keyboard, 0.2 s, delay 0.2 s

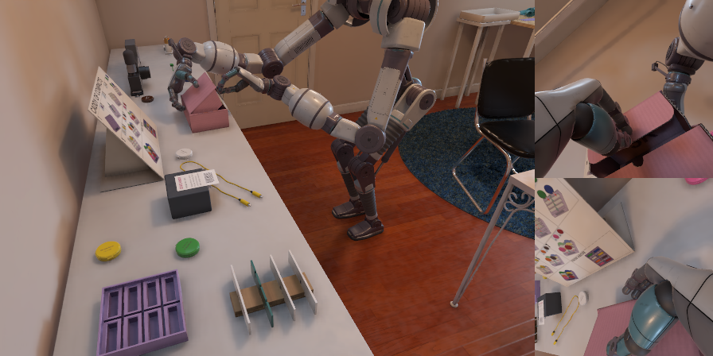R -337 515 1372, 55 24 -80, -65 72 -24, 87, tips 21 5 153, 30 111 154, 6 113 154. L -201 506 1412, -87 37 -33, 35 93 12, 0, tips 21 -51 153, 30 -65 154, 6 -63 154. Base. Camera 1448, -1 56 83, 100 2 0

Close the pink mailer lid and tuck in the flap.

R> f1 x1 middle 0 -1 1 L> a4 r4 s2 l1 thumb 0 4 1 index 0 -4 0 middle 0 -5 1
